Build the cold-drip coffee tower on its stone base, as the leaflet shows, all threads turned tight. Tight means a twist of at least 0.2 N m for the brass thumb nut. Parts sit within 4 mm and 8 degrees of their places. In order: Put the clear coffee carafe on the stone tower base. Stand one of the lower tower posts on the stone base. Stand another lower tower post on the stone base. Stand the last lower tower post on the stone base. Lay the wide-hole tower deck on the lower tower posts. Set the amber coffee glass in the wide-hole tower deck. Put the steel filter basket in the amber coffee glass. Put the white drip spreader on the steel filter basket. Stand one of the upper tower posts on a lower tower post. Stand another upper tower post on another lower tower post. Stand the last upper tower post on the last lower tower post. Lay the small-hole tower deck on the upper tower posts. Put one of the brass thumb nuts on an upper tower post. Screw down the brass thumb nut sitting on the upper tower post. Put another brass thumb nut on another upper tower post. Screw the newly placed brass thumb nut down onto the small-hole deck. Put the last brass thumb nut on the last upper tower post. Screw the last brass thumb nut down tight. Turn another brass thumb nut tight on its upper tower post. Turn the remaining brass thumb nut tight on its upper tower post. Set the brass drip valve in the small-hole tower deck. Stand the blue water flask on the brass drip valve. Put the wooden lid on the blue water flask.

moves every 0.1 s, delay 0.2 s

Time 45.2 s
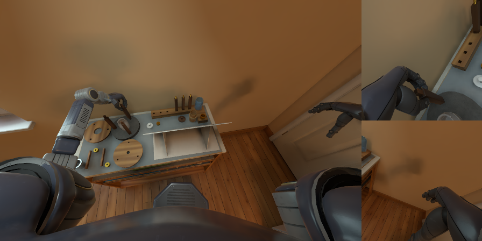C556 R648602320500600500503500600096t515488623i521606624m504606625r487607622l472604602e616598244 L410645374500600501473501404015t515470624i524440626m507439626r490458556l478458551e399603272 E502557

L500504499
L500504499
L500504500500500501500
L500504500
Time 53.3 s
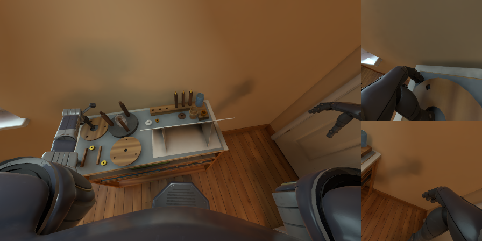C556 R648602320500600500503500600096t515488623i521606624m504606625r487607622l472604602e616598244 L345671359500600500582500443071t515496624i523411625m507409625r490460566l478461559e400602274 E502557

Lt500495500i500506500m500505500
Li500505500m500505500
Lt500496500i500501500m500505500
Lt500501500i500499500m500505500
Lt500501500m500505500
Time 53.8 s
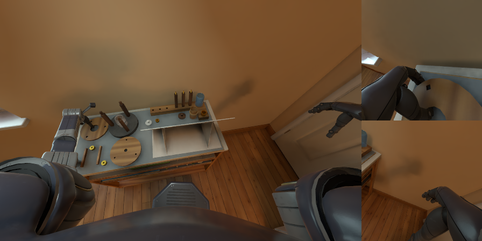C556 R648602320500600500503500600096t515488623i521606624m504606625r487607622l472604602e616598244 L345671359500600500583500444061t515491624i523416625m507415625r490460566l478461559e400602274 E502557

Lm500505500
Lt500493500i500503500m499502500
Lt501481499i500509500m499507499r500500497l501500498
Lt502471496i499514499m499512498
Lt502471495i499514499m500514497r500500497l501499497
L500493499t502470494i499516498m500516497r500500497
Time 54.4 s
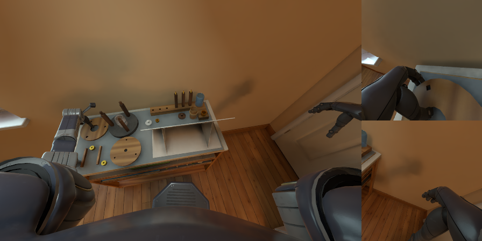C556 R648602320500600500503500600096t515488623i521606624m504606625r487607622l472604602e616598244 L345671359500600500582500443057t515489625i524418625m506418625r490460564l479461558e400602274 E502557

L500481499r500500497l501500498
L500465499r500500497l500500498
L500453499r500500497l500500498
L500447499e488488495
